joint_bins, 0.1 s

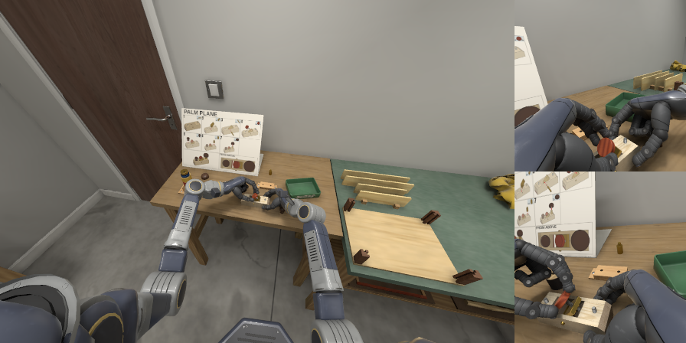R joints -31 19 24 81 27 -51 17, 566 21 20, 7 72 -69, 100 -8 1, 36, tips 17 23 124, 24 74 126, 6 74 125, -10 43 56, -22 41 51. L joints 19 28 -15 68 74 -69 -37, 571 75 57, -3 -71 -70, -82 42 -38, 20, tips 21 -29 124, 24 -65 126, 5 -63 125, -10 -42 56, -22 -42 51. Torso joints 619. Base. Head 6 43. Camera 116 9 625, 72 8 -68, 11 -99 0

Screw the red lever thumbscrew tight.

128 128 128 128 128 128 128 115 128 124 128 128 130 128 128 131 128 128 127 129 128 128 128 128 128 128 128 128 128 128 64 128 128 128 128 127 128 128 128 128 128 128 128 128 128 128 128 128 128 128 128 128
